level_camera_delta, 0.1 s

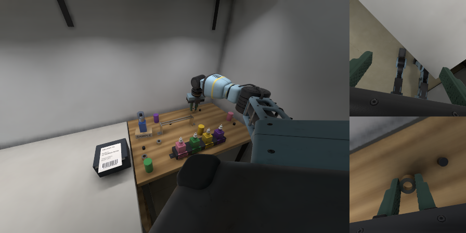R 131 421 712, -4 98 19, 98 0 22, 24. L -330 186 -36, 0 100 0, 54 0 84, 110. Head -57 34. Camera 458, 0 57 82, 100 0 0

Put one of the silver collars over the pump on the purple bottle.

R515475460500484501476 L500500500500500500500 E500500
